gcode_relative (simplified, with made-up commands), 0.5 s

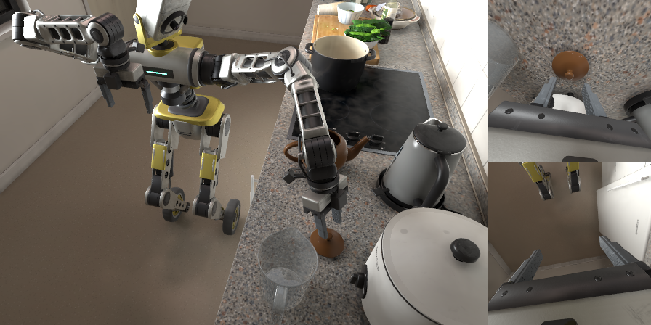R 339 34 216, 0 0 -100, 0 100 0, 110. L 499 617 74, 17 29 -94, -87 50 0, 50. Camera 966 528 721, -68 -18 -71, -25 97 -1

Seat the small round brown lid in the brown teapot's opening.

T2 G91 G1 X4.4 Y4.0 Z-30.0 A0.0 B0.0 C0.0 S37.6
